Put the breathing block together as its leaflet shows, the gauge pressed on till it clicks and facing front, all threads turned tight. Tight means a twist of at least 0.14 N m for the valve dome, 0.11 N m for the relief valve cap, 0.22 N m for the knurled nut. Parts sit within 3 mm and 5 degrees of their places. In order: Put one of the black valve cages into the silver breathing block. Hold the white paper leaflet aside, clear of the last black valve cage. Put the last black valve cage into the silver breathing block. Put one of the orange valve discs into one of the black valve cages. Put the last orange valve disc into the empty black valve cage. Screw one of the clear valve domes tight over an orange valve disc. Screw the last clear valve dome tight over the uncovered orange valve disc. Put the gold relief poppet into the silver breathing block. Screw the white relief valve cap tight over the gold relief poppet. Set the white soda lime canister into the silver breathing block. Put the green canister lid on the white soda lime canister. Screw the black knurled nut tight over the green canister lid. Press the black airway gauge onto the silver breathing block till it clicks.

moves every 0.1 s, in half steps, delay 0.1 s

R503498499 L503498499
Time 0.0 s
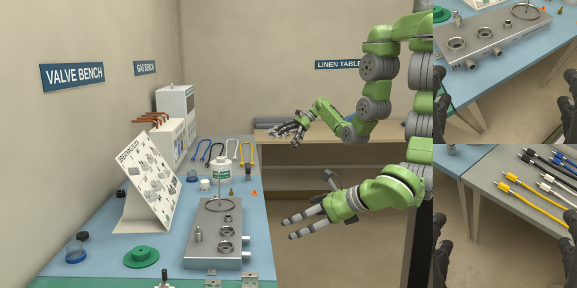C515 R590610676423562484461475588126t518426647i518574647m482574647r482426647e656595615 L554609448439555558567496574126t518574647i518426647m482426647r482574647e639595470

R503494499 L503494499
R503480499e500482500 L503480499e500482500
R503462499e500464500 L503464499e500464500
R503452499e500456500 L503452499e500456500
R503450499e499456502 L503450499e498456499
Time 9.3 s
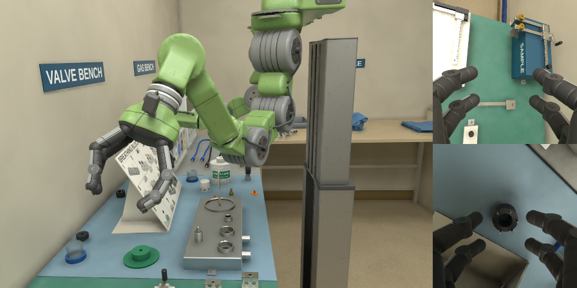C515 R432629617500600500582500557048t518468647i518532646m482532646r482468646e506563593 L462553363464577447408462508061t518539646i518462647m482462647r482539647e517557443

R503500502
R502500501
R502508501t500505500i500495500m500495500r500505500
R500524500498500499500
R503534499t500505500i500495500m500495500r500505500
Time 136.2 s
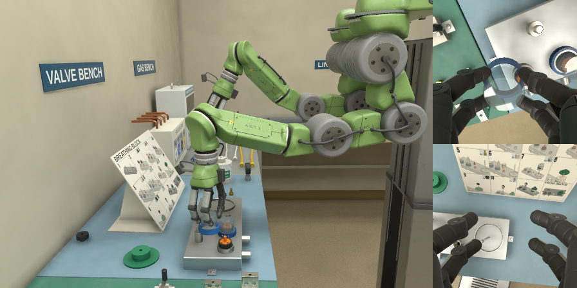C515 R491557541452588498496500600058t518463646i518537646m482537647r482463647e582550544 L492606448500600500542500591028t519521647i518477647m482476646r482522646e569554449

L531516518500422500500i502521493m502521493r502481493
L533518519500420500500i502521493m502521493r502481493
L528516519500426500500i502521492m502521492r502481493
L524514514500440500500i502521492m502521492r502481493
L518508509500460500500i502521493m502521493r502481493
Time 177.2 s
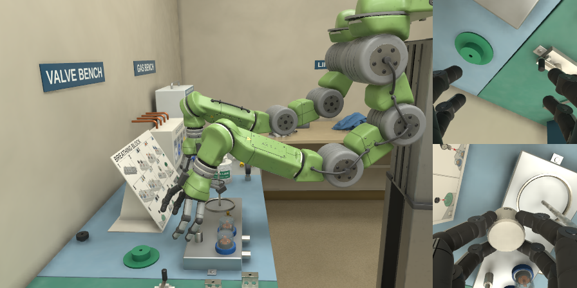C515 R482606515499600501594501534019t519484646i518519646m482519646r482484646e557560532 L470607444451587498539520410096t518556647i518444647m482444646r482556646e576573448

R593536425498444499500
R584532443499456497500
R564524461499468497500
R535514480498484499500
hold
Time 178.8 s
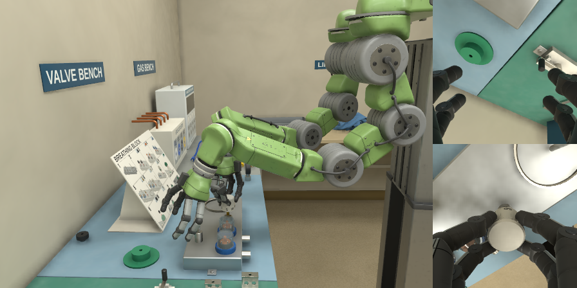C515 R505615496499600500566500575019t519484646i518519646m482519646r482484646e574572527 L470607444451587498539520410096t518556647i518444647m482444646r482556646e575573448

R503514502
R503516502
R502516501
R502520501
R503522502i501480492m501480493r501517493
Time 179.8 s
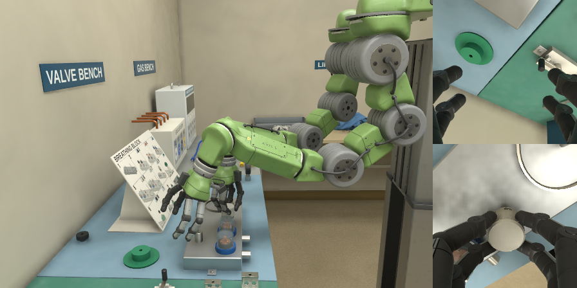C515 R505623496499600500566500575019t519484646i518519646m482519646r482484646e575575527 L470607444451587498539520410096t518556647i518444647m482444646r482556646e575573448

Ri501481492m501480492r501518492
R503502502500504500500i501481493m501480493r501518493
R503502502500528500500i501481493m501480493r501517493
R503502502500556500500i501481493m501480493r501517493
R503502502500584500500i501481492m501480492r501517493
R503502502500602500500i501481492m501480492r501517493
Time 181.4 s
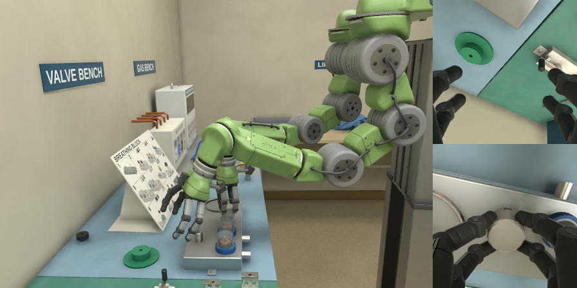C515 R505623496501600500505500400019t519484646i518519646m482519646r482484646e575567528 L470607444451587498539520410096t518556647i518444647m482444646r482556646e575573448

R504502501500612500500i502481493m502481493r502518493
R504502501498610499500i502481493m502481493r502518493
R504502501498610499500i502481493m502481493r502518493
R504502501500612500500i502481493m502481493r502518493
R504502501500610500500i502481493m502481493r502518493
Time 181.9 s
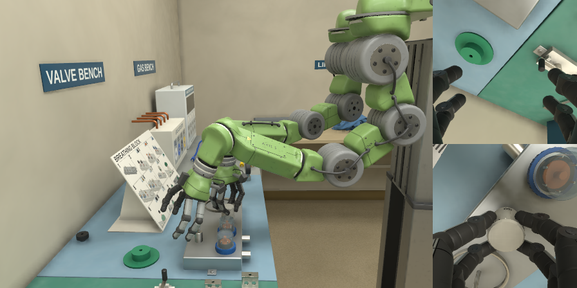C515 R506623496501600499416500446019t519484646i518519646m482519646r482484646e576563528 L470607444451587498539520410096t518556647i518444647m482444646r482556646e575573448

R503502499500610500500i502481493m502481493r502518493
R503502499500612500500t499514495i502481493m502481493r502518493
R503502499500612500500i502481493m502481493r502518493
R503502499500612500500i502481493m502481493r502518493
R503502499500610500500i502481492m502481492r502518492
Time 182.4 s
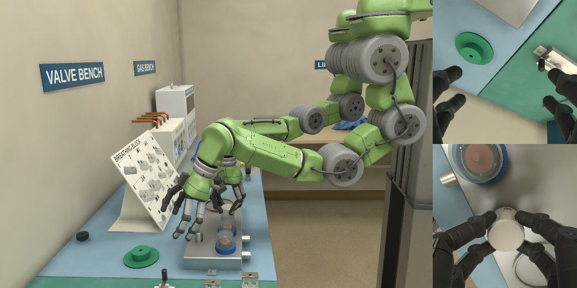C515 R506623496500600499411500546019t519484647i518519646m482519646r482484646e576558528 L470607444451587498539520410096t518556647i518444647m482444646r482556646e575573448

R502502501500610500500i502481492m502481492r502518492
R502502501500610500500i502481492m502481492r502518492
R502502501500610500500i502481493m502481493r502518493
R502502501500604500500i502481493m502481493r502518493
R502502501500566500500i502481493m502481493r502518493
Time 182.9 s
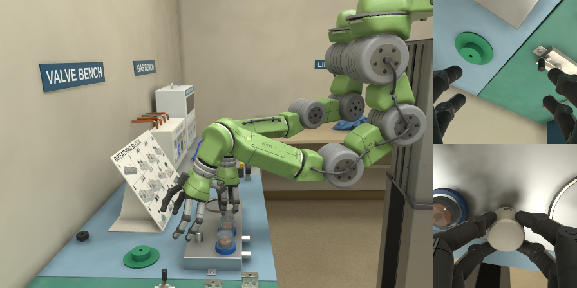C515 R505624496499600500495500600019t519484647i518519646m482519646r482484646e576553528 L470607444451587498539520410096t518556647i518444647m482444646r482556646e575573448

Ri502481493m502481493r502518493
R503502502500502500500i502481492m502481492r502518492
Ri502481492m502481492r502518492
Rt499510496i502486495m502485495r502513495
Rt500504499i501495499m501495499r501505499
Rt500499500i500501500m500501500r500499500
Rt500499500i500501500m500501500r500499500
Rt500498500i500501500m500501500r500498500
Rt500498500i500502500m500502500r500498500
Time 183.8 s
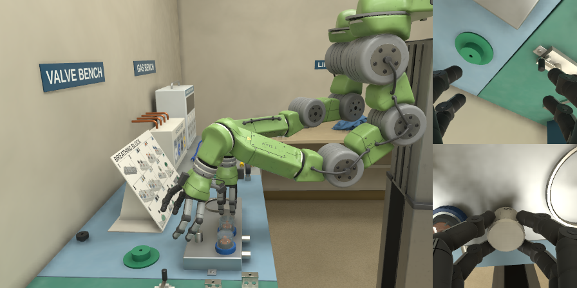C515 R505623496499600500514500599022t519482647i518521646m482520646r482482646e576552528 L470607444451587498539520410096t518556647i518444647m482444646r482556646e575573448

Rt500493500i500506500m500505500r500494500
Rt499487499i500512500m500512500r500488500
Rt499490499i500510500m500509500r500490500
Rt500495500i500504500m500504500r500494500
R502498501500496500500i500499500r500499500
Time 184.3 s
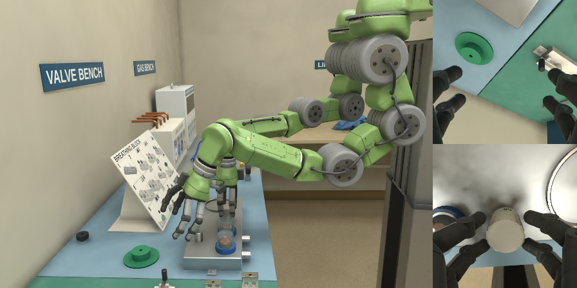C515 R505624496499600500514500599044t518470646i518531646m482530647r482472646e576552528 L470607444451587498539520410096t518556647i518444647m482444646r482556646e575573448

R502498501500472500500t500501500
R502498501500442500500m500499500
R503498502500414500500
R502498501500394500500
R503498502500388500500
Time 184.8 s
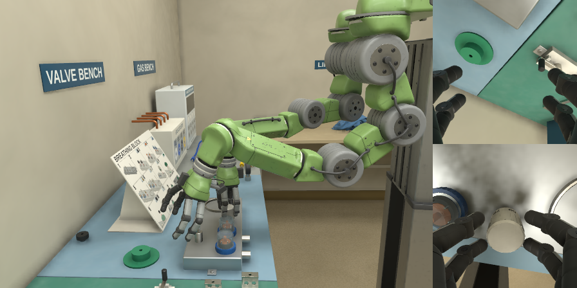C515 R505624496500600500474500596043t518470646i518530646m482530647r482470646e576553528 L470607444451587498539520410096t518556647i518444647m482444646r482556646e575573448

R503496502500386500500
R503498502500386500500
R502498501500384500500
R502498501500386500500
R503498502500386500500
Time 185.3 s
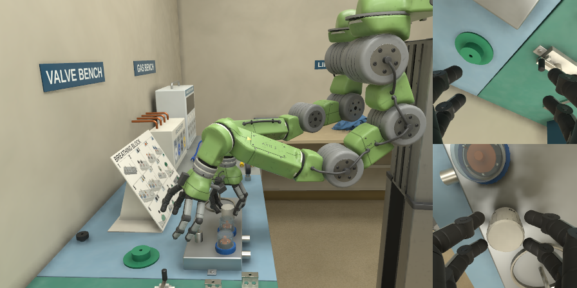C515 R505624496500600500403500523043t518470646i518530646m482530647r482471646e576557528 L470607444451587498539520410096t518556647i518444647m482444646r482556646e575573448

R503498502500386500500
R501498503500384500500
R502498501498386499500
R503498502500386500500
R502498501500386500500
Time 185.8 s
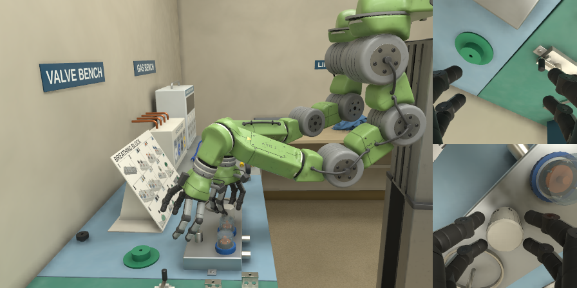C515 R506623496500600500435500424043t518470646i518530646m482530647r482471646e576560528 L470607444451587498539520410096t518556647i518444647m482444646r482556646e575573448

R502500501500386500500
R502498501499386502500
R503498502500386500500
R503498502500386500500
R502498501500386500500
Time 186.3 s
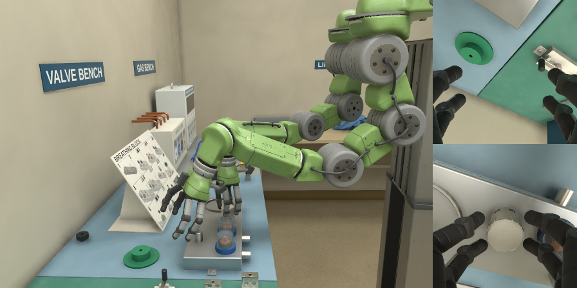C515 R505623496500600500537500407043t518470646i518530646m482530647r482471646e576564528 L470607444451587498539520410096t518556647i518444647m482444646r482556646e575573448

R502498501499386502500
R502498501499394502500
R503500502500434500500
R504500501500476500500
hold
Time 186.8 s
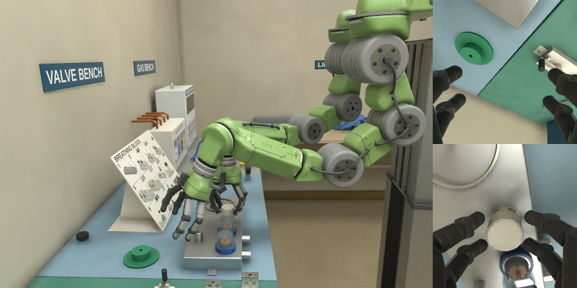C515 R505623496500600499597499474043t518470646i518530646m482530647r482471646e576567528 L470607444451587498539520410096t518556647i518444647m482444646r482556646e575573448

hold
Rt500502500i500498500m500497500r500502500
Rt500508500i500492500m500491500r500508500
Rt500511500i500488500m500488500r500512500
Rt500501500i500498500m500497500r500503500
Rt500506498i500491497m500491497r500509497
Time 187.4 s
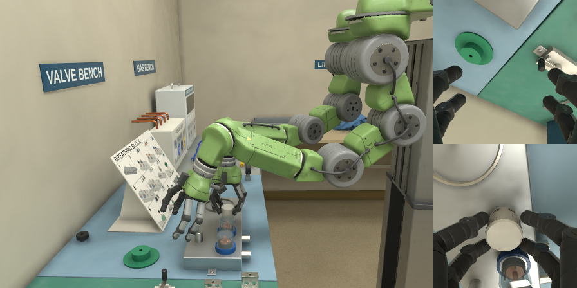C515 R506623496500600499597500476030t518478646i518524646m482523647r482477647e576567528 L470607444451587498539520410096t518556647i518444647m482444646r482556646e575573448

Rt500511496i500485495m500485494r500516494
R502498501500504500500t500513496i500483494m500483494r500518494
R502498501500526500500t500508498i500490497m500489496r500512496
R503498502500554500500t500507498
R503498502500580500500
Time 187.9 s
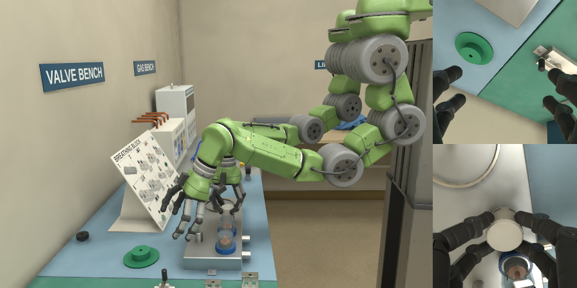C515 R505623496500600500595499468021t519481645i518518645m482518645r482482645e576567528 L470607444451587498539520410096t518556647i518444647m482444646r482556646e575573448

R503498502500596500500i500489496m500488496r500512496
R503498502500604500500t500509497i500487496m500486495r500514495
R503498502500604500500t500510496i500485495m500484494r500516494
R503498502500604500500t500511496r500517494
R503498502500606500500i500485494m500484494
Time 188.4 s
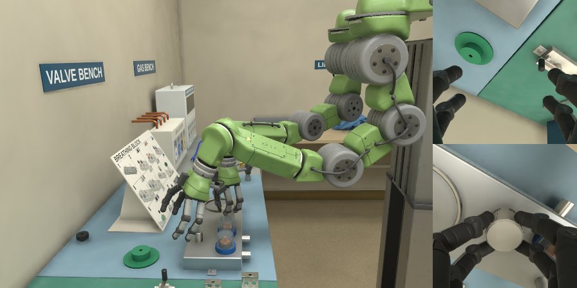C515 R505624496500600500536500407020t519481646i518518645m482517645r482481645e576563528 L470607444451587498539520410096t518556647i518444647m482444646r482556646e575573448

R503498502500604500500
R503498502500604500500
R503498502500604500500
R503498502500604500500
R503498502500606500500
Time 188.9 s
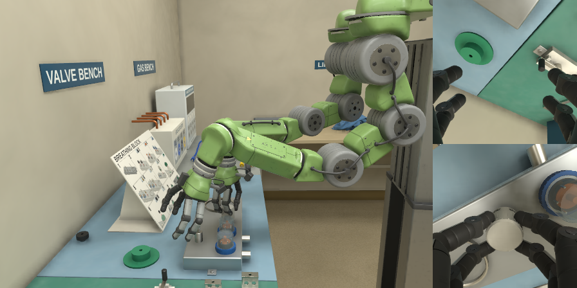C515 R505624496500600500441500419020t519482645i518518645m482518645r482482645e576559528 L470607444451587498539520410096t518556647i518444647m482444646r482556646e576573448

R503498502500604500500
R504498501500604500500
R504498501500604500500
R504498501500606500500
R504498501500606500500
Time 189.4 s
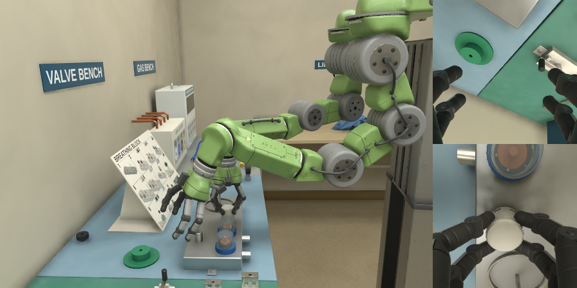C515 R505624496500600500400500505020t519482645i518518645m482518645r482482645e576555528 L470607444451587498539520410096t518556647i518444647m482444646r482556646e575573448

R504498501500604500500
R504498501500604500500
R502498501500604500500
R502498501500606500500
R503498499500606500500
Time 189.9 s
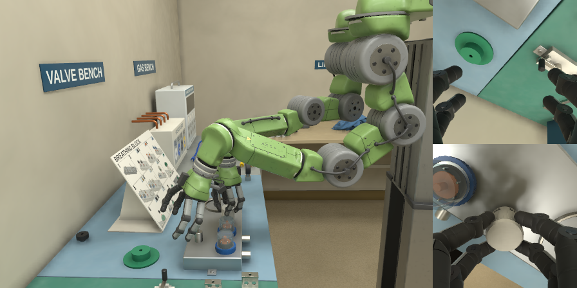C515 R505624496500600500450500586020t519482645i518518645m482517645r482482645e575550528 L470607444451587498539520410096t518556647i518444647m482444646r482556646e576573448

R502498501500598500500
R502498501500560500500
R502498501499522502500
Rt499508497i501487495m501487495r501513495
Rt499506498i501490497m501490497r501510497
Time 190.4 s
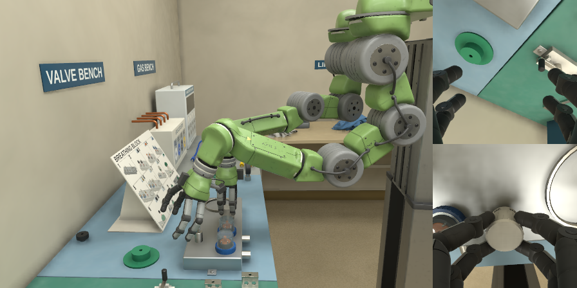C515 R505624496500600500515500599020t519482645i518518645m482517645r482482645e575547527 L470607444451587498539520410096t518556647i518444647m482444646r482556646e575573448

Ri501490497m501490497r501510497
Ri501490497m501490497r501510497
Ri501490496m501489496r501511496
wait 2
Rt500503499i501495499m501495499r501505499
Rt500499500i500500501m500500501r500500501
Ri500501500m500501500r500499500
Rt500499500i500501500m500501500r500499500
Rt500498499i500502499m500502499r500498499
Rt500497500i500503500m500503500r500497500
R502498501t500492500i500509500m500509500r500491500
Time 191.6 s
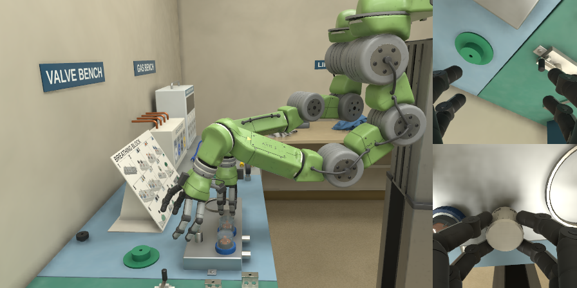C515 R505624496500600499515501599026t519479645i518521645m482520646r482479646e575547528 L470607444451587498539520410096t518556647i518444647m482444646r482556646e575573448

Rt500493501i500509501m500511500r500490500
Ri500506501m500507500r500493500
Rr500498501
R503500502500486500500t500499500
R502500501500460500500
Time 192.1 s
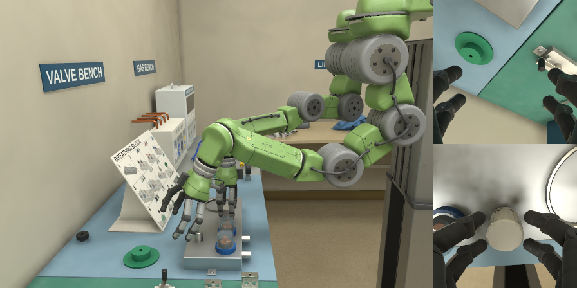C515 R505624496500600499514501599042t519471646i518529646m482530646r482470647e575547528 L470607444451587498539520410096t518556647i518444647m482444646r482556646e575573448

R502498501500432500500
R502498501500410500500r500500499
R503498502500400500500
R503498502499396502500
R502498501499396502500
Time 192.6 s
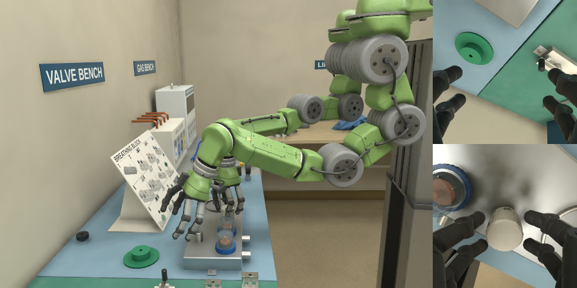C515 R505624496500600500442500582043t519471646i518530646m482530646r482471646e575549527 L470607444451587498539520410096t518556647i518444647m482444646r482556646e575573448

R503500502500396500500
R504500501500396500500
R502498501500396500500
R502498501500394500500
R502498501499394502500
